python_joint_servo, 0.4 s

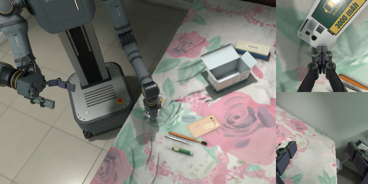R joints 39 4 107 56 -74 -56, 634 -60 560, 63 76 -13, 71 -50 50, 106. L joints 16 4 75 3 -91 -8, 505 242 26, 0 0 -100, 12 99 0, 0. Torso joints 554. Camera 1153 73 1204, -57 10 -82, 32 94 -11
right.servo_j([0.672, 0.072, 1.861, 0.976, -1.291, -0.986])
right.gripper.move(0.106)
left.servo_j([0.276, 0.062, 1.313, 0.061, -1.583, -0.131])
left.gripper.move(0.000)
torso.move(0.554)

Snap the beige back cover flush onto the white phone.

right.servo_j([0.674, 0.071, 1.859, 0.975, -1.291, -0.987])
left.servo_j([0.278, 0.063, 1.303, 0.064, -1.576, -1.322])
